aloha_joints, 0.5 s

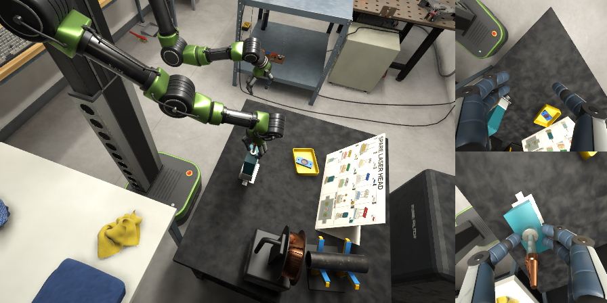R joints -18 42 35 24 -105 40, 602 -4 188, 5 0 -100, 93 -37 5, 32, tips 0 -25 145, 12 24 146, -12 24 147. L joints 8 3 105 -22 -74 -145, 525 320 253, 0 -1 -100, 74 68 -1, 70, tips 0 44 145, 12 -43 147, -12 -43 147. Torso joints 843. Base. Camera 664 -604 1054, -16 53 -83, 94 34 4
[0.132, 0.046, 1.829, -0.389, -1.296, -2.535, 0.55, 0.000, 0.044, 0.145, 0.012, -0.043, 0.147, -0.012, -0.043, 0.147, -0.321, 0.734, 0.603, 0.425, -1.831, 0.693, 0.25, 0.000, -0.025, 0.145, 0.012, 0.024, 0.146, -0.012, 0.024, 0.147, 0.843, 0.000, 0.000, 0.000]

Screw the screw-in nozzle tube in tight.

[0.132, 0.046, 1.829, -0.388, -1.296, -2.535, 0.56, 0.000, 0.044, 0.145, 0.012, -0.044, 0.147, -0.012, -0.043, 0.147, -0.353, 0.782, 0.510, 0.243, -1.868, 0.377, 0.25, 0.000, -0.025, 0.145, 0.012, 0.024, 0.146, -0.012, 0.024, 0.147, 0.843, 0.000, 0.000, 0.000]
